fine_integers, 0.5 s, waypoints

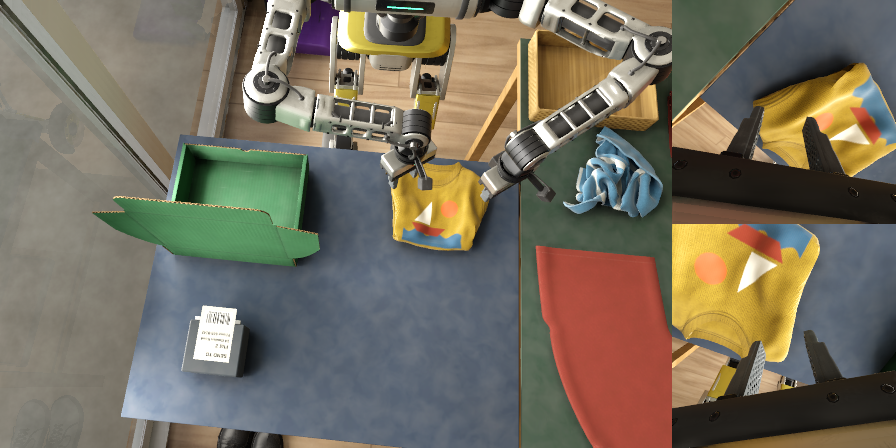R 393 35 112, 7 1 -100, 58 -81 3, 45. L 408 244 112, 1 1 -100, 58 -81 0, 45. Base. Camera 855 -78 1220, -29 -3 -96, -8 100 0
39276,3454,11187,29786,9608,1146,4451,40789,24374,11221,-29888,-9586,-128,4457,0,0,0

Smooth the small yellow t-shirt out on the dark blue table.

32125,4119,9439,31126,2249,3578,4047,34955,24472,9470,-31173,-2261,-2966,4208,2,-1,-1
